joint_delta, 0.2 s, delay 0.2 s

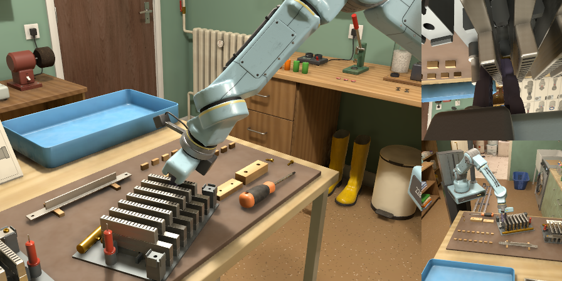R joints 1 50 18 88 -69 34 -112, 718 65 72, 45 -15 -88, 32 95 0, 11. Torso joints 581. Base. Camera 616 791 476, 4 -92 -40, -100 -5 1

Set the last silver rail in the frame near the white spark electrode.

R502499501500501501498515 B500500500
